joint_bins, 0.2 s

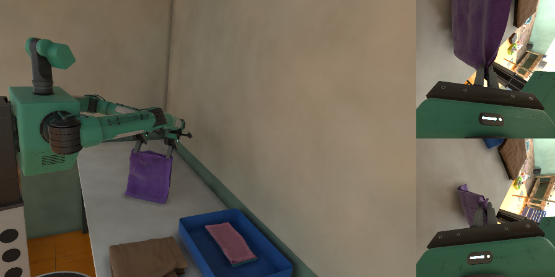R joints 92 -9 -125 39 -60 115 90, 634 -43 242, -52 -47 -72, -54 -47 70, 8. L joints 77 38 -87 93 124 -82 1, 510 94 244, -53 -46 -72, -54 -47 70, 8. Torso joints 743. Base. Camera -173 -1333 889, 61 73 -32, 79 -61 11

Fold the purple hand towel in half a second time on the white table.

129 129 128 131 128 127 129 9 128 128 128 128 128 128 128 13 128 128 128 128
